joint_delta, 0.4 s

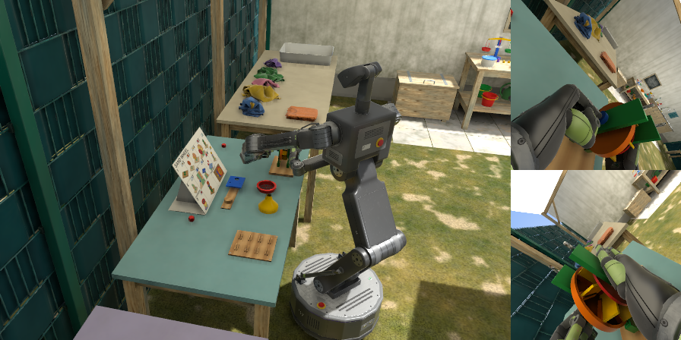R joints 34 -5 -84 66 125 96 15, 522 54 124, 96 28 4, 28 -96 -2, 30, tips 55 104 74, 27 143 97, 4 153 102, -18 144 98, -40 123 85. L joints 69 36 -114 61 23 47 144, 529 90 115, -33 -94 -11, -93 30 23, 0, tips 21 -44 80, 17 -51 125, 6 -44 75, -10 -40 67, -22 -38 60. Torso joints 464. Base. Camera -1195 1392 1282, 71 -48 -52, -55 -84 2

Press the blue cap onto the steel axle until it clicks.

R505487504477499490510499t500500500i500499501m500500501r500500500l500500500 L497499501527498487491500t500500500i502512496m500500501r500500500l500500501 B500500500
